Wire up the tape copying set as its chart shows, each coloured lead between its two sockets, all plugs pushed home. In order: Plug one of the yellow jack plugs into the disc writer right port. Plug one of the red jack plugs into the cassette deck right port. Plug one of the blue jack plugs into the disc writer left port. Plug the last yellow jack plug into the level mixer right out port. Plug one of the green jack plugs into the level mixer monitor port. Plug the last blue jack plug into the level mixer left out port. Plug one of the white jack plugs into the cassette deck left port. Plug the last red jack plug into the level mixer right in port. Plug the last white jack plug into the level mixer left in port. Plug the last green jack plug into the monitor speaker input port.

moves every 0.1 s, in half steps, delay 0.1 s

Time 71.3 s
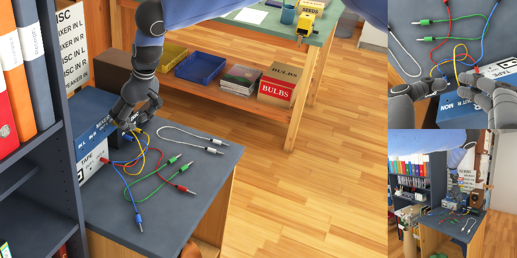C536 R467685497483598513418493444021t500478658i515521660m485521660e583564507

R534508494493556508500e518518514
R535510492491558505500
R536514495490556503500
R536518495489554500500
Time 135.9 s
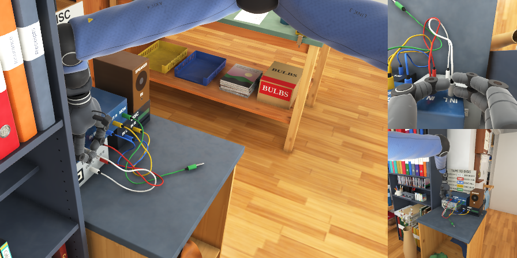C536 R439689466504600507454509412010t500482658i515513659m485516660e541566472

R554472500499532508500t500496500i500506500m500504500
R558488512494548504500i500503500e546506552
R557500520491556501500t500498500e543496543
R555502519491556501500e543500543
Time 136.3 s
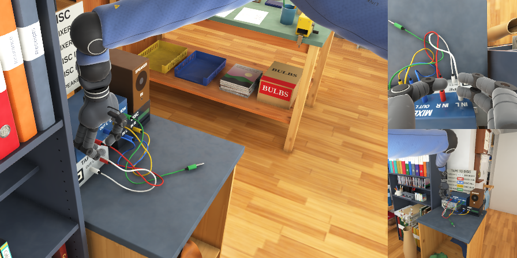C536 R450684467501600506431504428020t500478658i515520660m485520660e553563485

R557504518495558502500e549516549
R559506519497558501500e553526551
R561512520497558501500e550532548
R558516521497558501500e550526543
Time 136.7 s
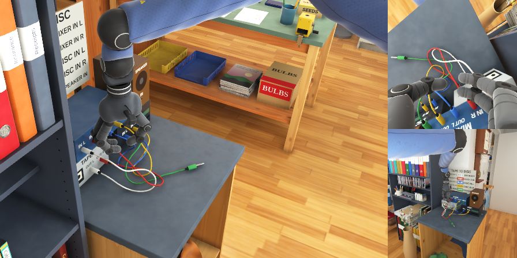C536 R463686472500600502406501465021t500478659i515521660m485521660e566567496

R558520521498558499500e543504532
R559522519500558500500e542504529
R558522516500558500500e545520533
R561526520500558500500e545530533
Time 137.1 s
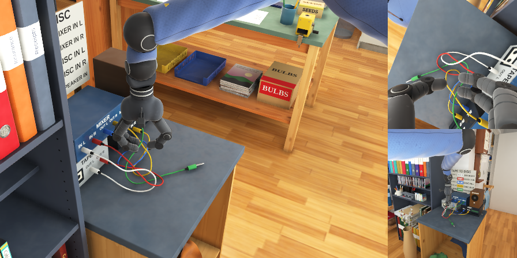C536 R476691477500600501401500510021t500478659i515521660m485521660e577569504

R558526521500558500500
R559528519501558498500
R559532519501556498500
R557532518500556500500
